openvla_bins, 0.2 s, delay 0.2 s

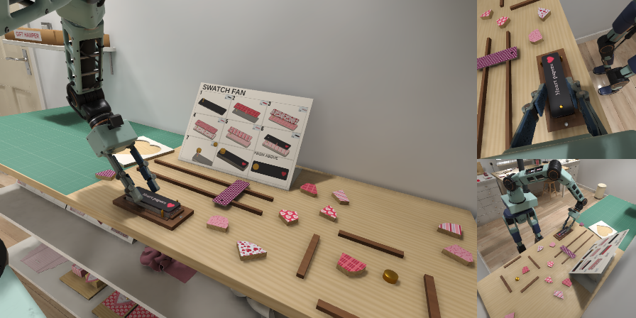R -242 76 689, 51 86 3, -48 32 -81, 44. Camera 413, 7 -91 -40

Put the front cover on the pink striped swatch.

128 128 128 128 128 128 105
